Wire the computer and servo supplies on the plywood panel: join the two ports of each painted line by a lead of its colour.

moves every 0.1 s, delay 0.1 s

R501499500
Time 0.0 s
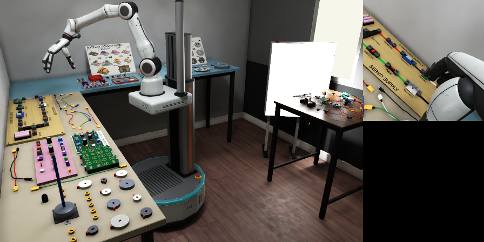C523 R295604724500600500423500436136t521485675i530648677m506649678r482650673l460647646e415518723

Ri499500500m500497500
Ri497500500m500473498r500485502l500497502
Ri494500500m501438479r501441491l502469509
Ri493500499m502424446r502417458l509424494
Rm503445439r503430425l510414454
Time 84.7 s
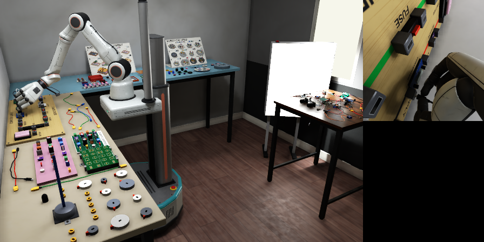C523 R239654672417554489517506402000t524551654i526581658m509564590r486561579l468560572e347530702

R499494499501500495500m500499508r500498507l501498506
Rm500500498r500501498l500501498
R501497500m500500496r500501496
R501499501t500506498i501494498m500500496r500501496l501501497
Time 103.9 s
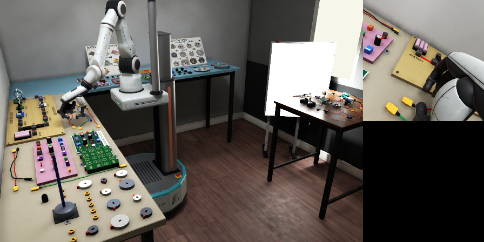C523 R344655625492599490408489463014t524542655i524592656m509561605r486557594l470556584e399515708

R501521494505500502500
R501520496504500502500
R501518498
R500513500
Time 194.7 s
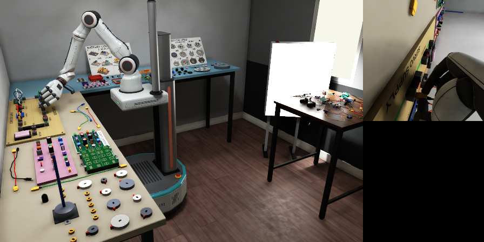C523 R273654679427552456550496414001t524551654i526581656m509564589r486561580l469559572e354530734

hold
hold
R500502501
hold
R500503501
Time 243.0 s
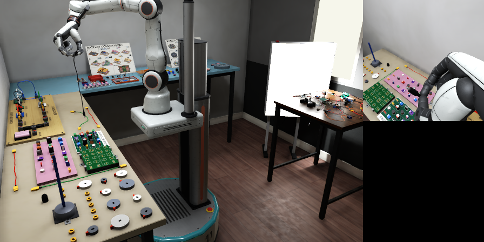C523 R361566618537587467434500425000t525557655i527575657m510564589r485561579l469559572e456512642

B503428501
B503428501
B503428500
B503429500
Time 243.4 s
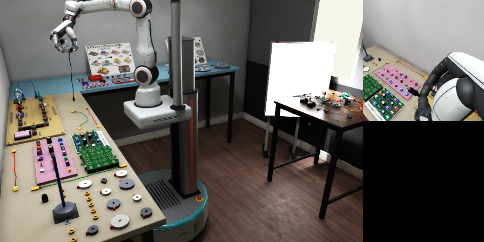C523 R343565649537587467434500425000t525557655i527575657m510564589r485561579l469559572e440512669

B503430500
B502432500
B502435500
B502440501
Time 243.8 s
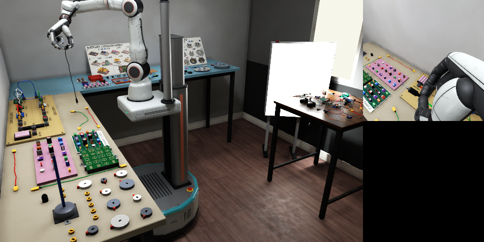C523 R328565674537587467434500425000t525557655i527575657m510564589r485561579l469559572e425512695

B502443501
B502447500
B502452500
B502458500
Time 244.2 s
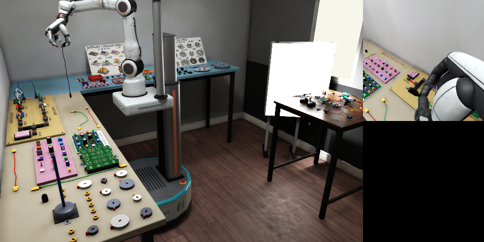C523 R318565692537587467434500425000t525557655i527575657m510564589r485561579l469559572e413512715

B501465500
B501471500
B501476500
B501483500
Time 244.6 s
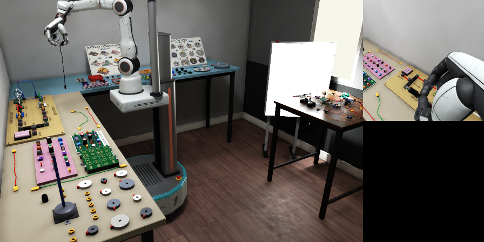C523 R311565704537587467434500425000t525557655i527575657m510564589r485561579l469559572e406512727

B500490500
hold
hold
hold
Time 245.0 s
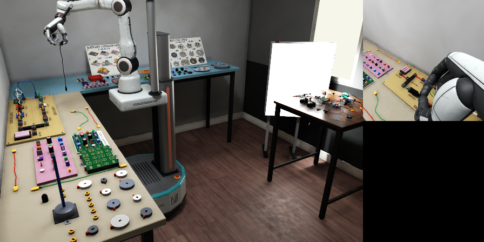C523 R310565705537587467434500425000t525557655i527575657m510564589r485561579l469559572e405512729

hold
hold
hold
hold
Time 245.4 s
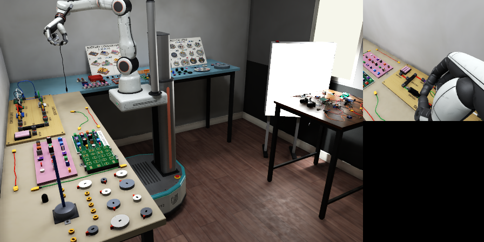C523 R310565705537587467434500425000t525557655i527575657m510564589r485561579l469559572e405512729

hold
hold
hold
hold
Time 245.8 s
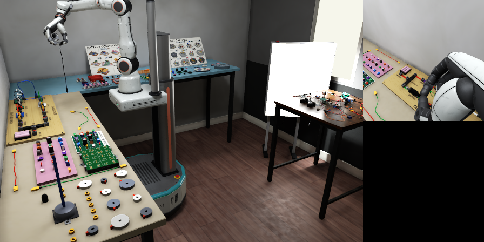C523 R310565705537587467434500425000t525557655i527575657m510564589r485561579l469559572e405512729

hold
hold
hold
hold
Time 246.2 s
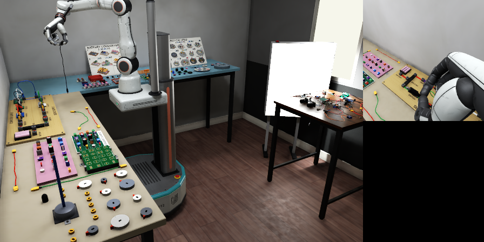C523 R310565705537587467434500425000t525557655i527575657m510564589r485561579l469559572e405512729

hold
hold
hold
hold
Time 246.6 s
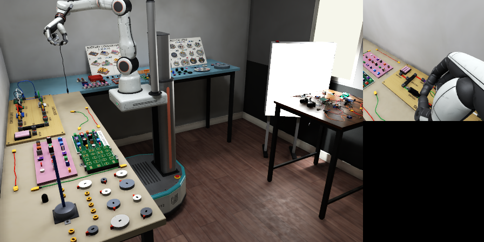C523 R310565705537587467434500425000t525557655i527575657m510564589r485561579l469559572e405512729

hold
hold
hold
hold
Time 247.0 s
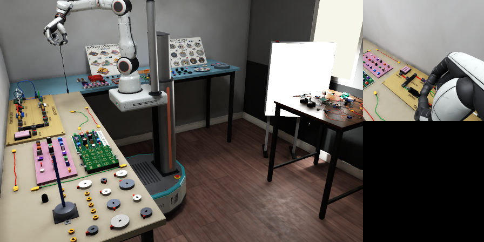C523 R310565705537587467434500425000t525557655i527575657m510564589r485561579l469559572e405512729

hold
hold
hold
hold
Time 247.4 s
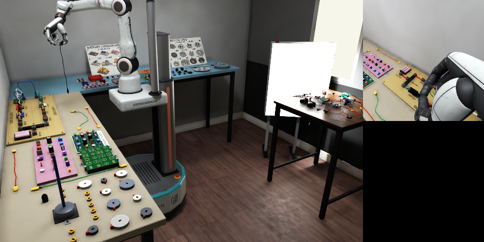C523 R310565705537587467434500425000t525557655i527575657m510564589r485561579l469559572e405512729

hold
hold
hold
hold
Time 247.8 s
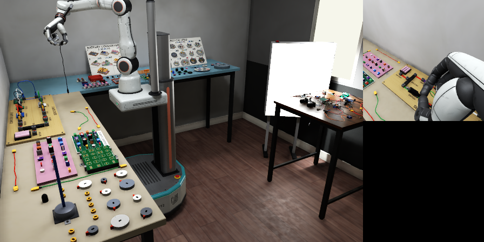C523 R310565705537587467434500425000t525557655i527575657m510564589r485561579l469559572e405512729

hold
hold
R506510497500499500500
R513521494500497501500
R518529491499492502500
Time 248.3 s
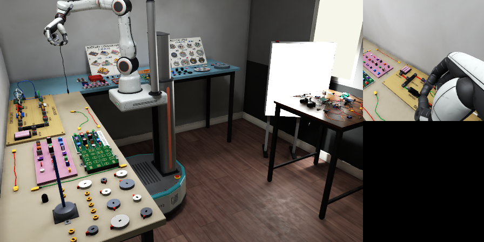C523 R313570704538587468435500424000t525557655i527575657m510564589r485561579l469559572e407512729

R520533490499489503500t501510495i502489494
R518537492499486505500t501509495i502490494
R515538497499484506500t501511494i502489493
R507538506499483507500t501513493i502487492
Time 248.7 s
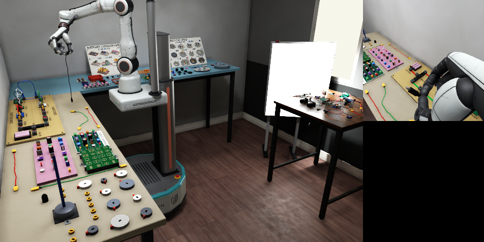C523 R320586701538589474453495412000t525557655i528575657m510564589r485561579l469559572e406512729

R497535515499483507500t501515492i502485491
R489531523500483507500t501516491i501484490
R483525528500484508500t501518490i501483489
R480521530499483508500
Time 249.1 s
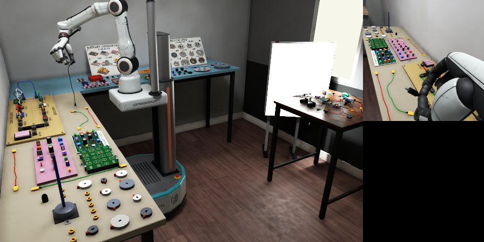C523 R316601711533593483478489403000t525557655i527574657m510564589r485561579l469559572e392513732

R478520530499483508500
R478521530500484508500
R479523529500484508500
R479525528500483508500
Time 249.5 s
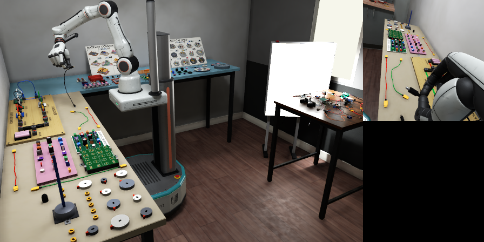C523 R307609722526596487501486401000t525557655i526574657m510564589r485561579l469559572e375518738

R479526526500483508500
R480528525500483508500
R481529524500483509500
R481529523500484509500
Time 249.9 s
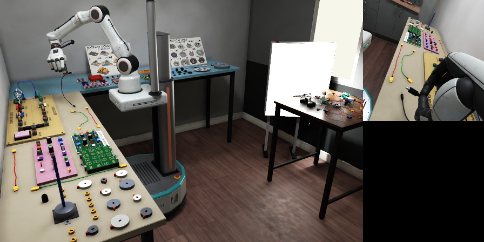C523 R297621734518598491528486405000t525557655i526574657m510564589r485561579l469559572e361526743

R481530522500484508500
R482532521500483508500
R482533520500483508500
R482533520500483508500
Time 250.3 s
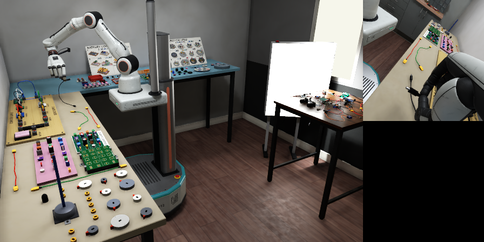C523 R288636743509599492552489416000t525557655i526574657m510564589r485561579l469559572e349535747

R483534520500483509500
R484534519500484509500
R486535517500484508500
R489535513500487506500
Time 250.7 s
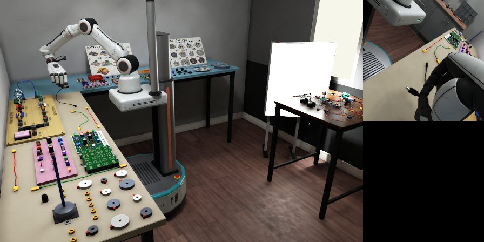C523 R279653753499599490575494434000t525557655i526574657m510564589r485561579l469559572e340546750

R493532508500491504500
R497526504501495503500
R499519501r500500501
R500509499t501510494i502490493m499500503r500499502l501499502
